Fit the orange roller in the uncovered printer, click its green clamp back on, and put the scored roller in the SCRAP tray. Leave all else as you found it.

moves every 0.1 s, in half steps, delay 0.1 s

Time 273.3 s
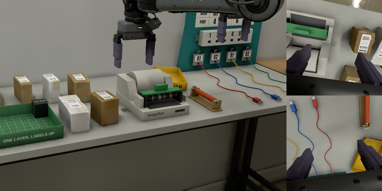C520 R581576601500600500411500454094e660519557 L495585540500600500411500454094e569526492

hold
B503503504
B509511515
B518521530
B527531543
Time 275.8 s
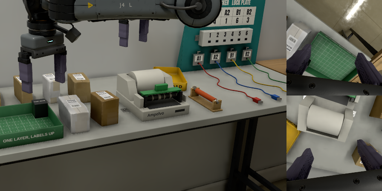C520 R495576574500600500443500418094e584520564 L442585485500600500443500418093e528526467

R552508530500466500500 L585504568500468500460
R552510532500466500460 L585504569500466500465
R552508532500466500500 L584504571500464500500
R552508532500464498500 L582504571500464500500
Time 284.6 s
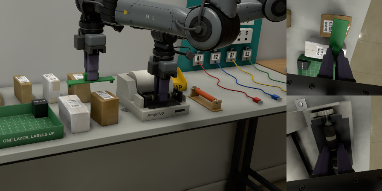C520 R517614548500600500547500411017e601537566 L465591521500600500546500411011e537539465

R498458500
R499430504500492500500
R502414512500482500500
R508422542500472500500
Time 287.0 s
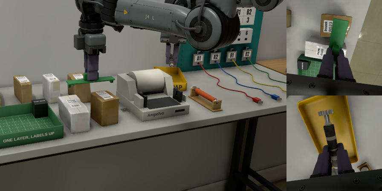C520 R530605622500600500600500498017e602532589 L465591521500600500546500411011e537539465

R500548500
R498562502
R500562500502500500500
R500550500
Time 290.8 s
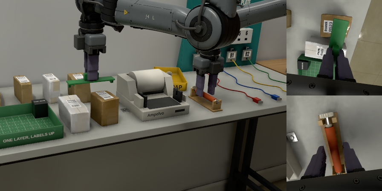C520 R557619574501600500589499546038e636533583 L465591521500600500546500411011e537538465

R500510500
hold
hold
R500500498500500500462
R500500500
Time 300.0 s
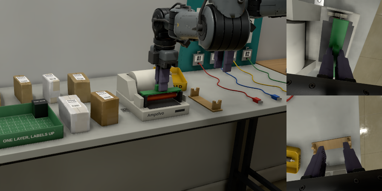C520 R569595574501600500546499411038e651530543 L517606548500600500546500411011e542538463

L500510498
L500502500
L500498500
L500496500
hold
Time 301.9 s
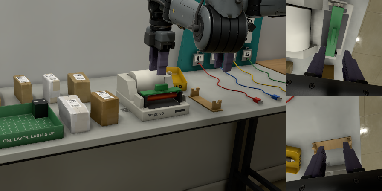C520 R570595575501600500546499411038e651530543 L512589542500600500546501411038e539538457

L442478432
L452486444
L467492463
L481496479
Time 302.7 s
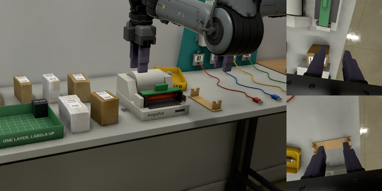C520 R570595575501600500546499411038e651530543 L499584527500600500546500411038e544537449

hold
hold
hold
hold
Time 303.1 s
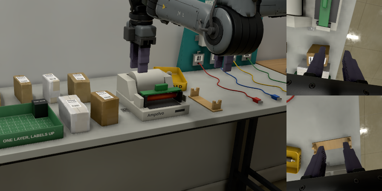C520 R570595575501600500546499411038e651530543 L499584527500600500546500411038e544537449

hold
hold
hold
hold
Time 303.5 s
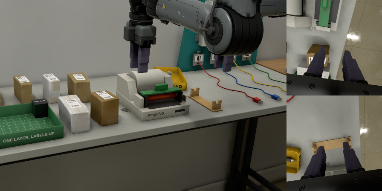C520 R570595575501600500546499411038e651530543 L499584527500600500546500411038e544537449

done
